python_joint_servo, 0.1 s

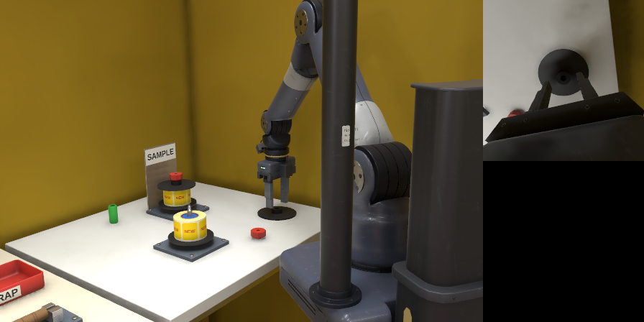R joints -5 43 91 0 47 -23, 506 42 39, 0 0 -100, 48 -88 0, 52. Torso joints 522. Camera -779 531 491, 93 -28 -24, -30 -96 -3
arm.servo_j([-0.092, 0.744, 1.585, 0.002, 0.815, -0.407])
arm.gripper.move(0.052)
torso.move(0.522)

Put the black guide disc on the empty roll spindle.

arm.servo_j([-0.094, 0.784, 1.583, 0.003, 0.776, -0.406])
